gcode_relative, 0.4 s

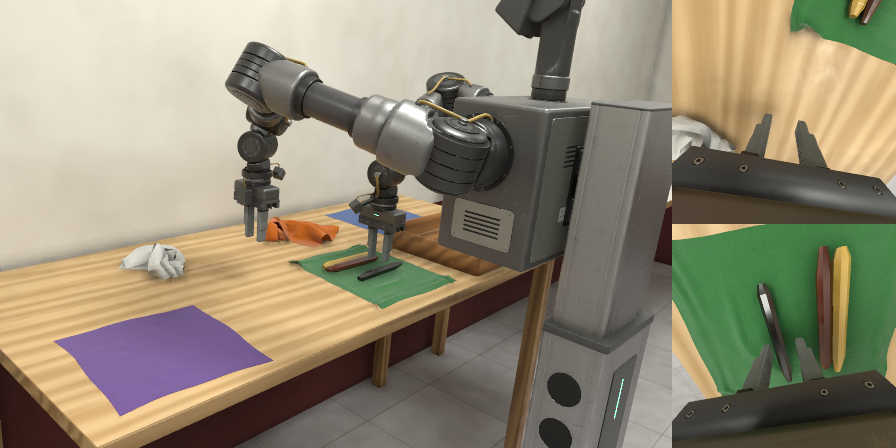R 445 -40 850, 1 0 -100, 100 4 1, 33. L 602 225 907, 0 -1 -100, -100 -1 0, 33. Base. Camera -481 1079 1346, 67 -69 -28, -70 -71 7

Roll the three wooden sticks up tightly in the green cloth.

T1 G91 G1 X-7.2 Y-0.8 Z-24.8 A0.1 B0.4 C0.2 S32.7
